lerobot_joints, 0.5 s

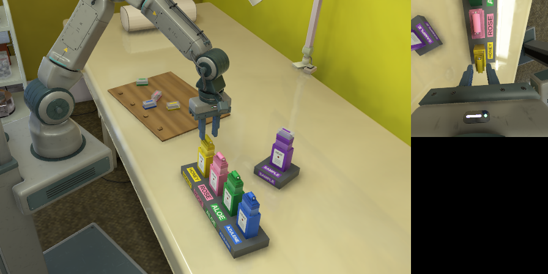R joints 6 32 -59 108 32 58 31, 357 -358 176, 0 0 -100, -94 34 0, 30. Torso joints 514. Base. Camera -377 -1025 886, 59 55 -59, 70 -71 4
{"j1.pos": 5.5, "j2.pos": 31.9, "j3.pos": -59.0, "j4.pos": 108.3, "j5.pos": 32.4, "j6.pos": 58.3, "j7.pos": 31.2, "grip.pos": 27, "t1.pos": 514.0, "forward.pos": 0.0, "left.pos": 0.0, "turn_left.pos": 0.0}

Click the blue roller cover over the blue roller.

{"j1.pos": -8.7, "j2.pos": 22.5, "j3.pos": -59.6, "j4.pos": 115.3, "j5.pos": 24.0, "j6.pos": 55.2, "j7.pos": 30.3, "grip.pos": 27, "t1.pos": 514.0, "forward.pos": 0.0, "left.pos": 0.0, "turn_left.pos": 0.0}
